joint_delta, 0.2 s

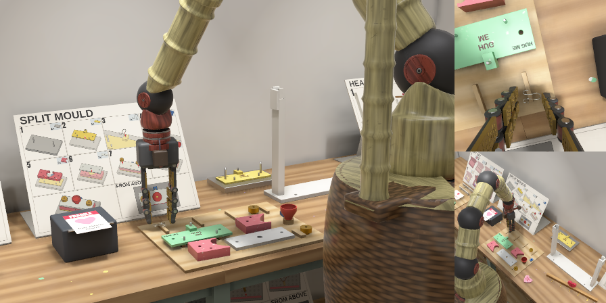R joints -23 38 30 81 1 32 -139, 596 248 44, -1 0 -100, 32 95 0, 39. Torso joints 262. Camera -741 958 604, 80 -54 -26, -56 -83 -1

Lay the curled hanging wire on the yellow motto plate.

R499501499498498504505500
